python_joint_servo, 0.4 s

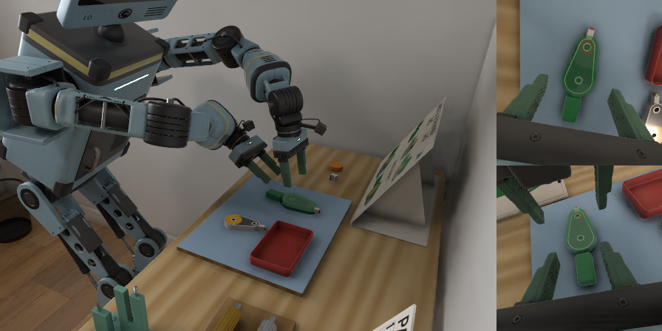R joints 116 1 -110 93 -147 95 117, 582 12 886, 81 -24 -53, -28 -96 0, 52. L joints 133 -4 -126 55 -62 61 34, 652 -6 903, 20 -5 -98, -28 -96 0, 76. Torso joints 391. Base. Camera 813 -948 1419, -27 85 -46, 95 31 2
right.servo_j([2.026, 0.013, -1.915, 1.626, -2.558, 1.664, 2.045])
right.gripper.move(0.052)
left.servo_j([2.323, -0.066, -2.206, 0.952, -1.075, 1.063, 0.596])
left.gripper.move(0.076)
torso.move(0.391)
base.move(0.000, 0.000, 0.000)

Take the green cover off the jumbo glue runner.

right.servo_j([2.025, 0.006, -1.942, 1.610, -2.558, 1.642, 2.062])
left.servo_j([2.306, -0.071, -2.210, 0.943, -1.081, 1.052, 0.592])
